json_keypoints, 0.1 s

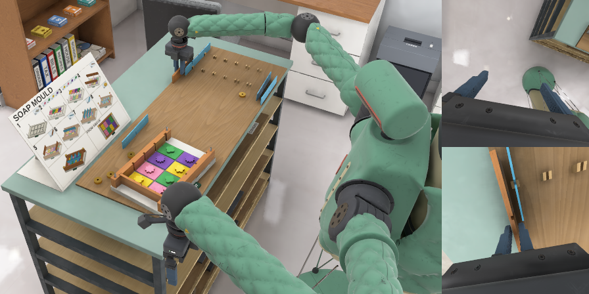R 891 -513 41, 0 0 -100, -99 12 0, 16. L 467 508 263, 0 0 -100, 0 -100 0, 110. Base. Camera 202 1159 1289, 20 -70 -68, -95 -32 5
{"right": {"points": [890.3, -513.0, 160.9, 908.5, -515.3, 40.9, 873.0, -511.0, 40.8]}, "left": {"points": [467.2, 508.6, 383.5, 466.9, 443.5, 263.5, 466.9, 573.5, 263.4]}, "base": [0.0, 0.0, 0.000]}

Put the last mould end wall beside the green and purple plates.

{"right": {"points": [890.2, -513.7, 160.9, 900.6, -515.1, 41.0, 880.7, -512.7, 40.9]}, "left": {"points": [467.0, 508.5, 383.5, 466.8, 443.4, 263.6, 466.7, 573.4, 263.5]}}
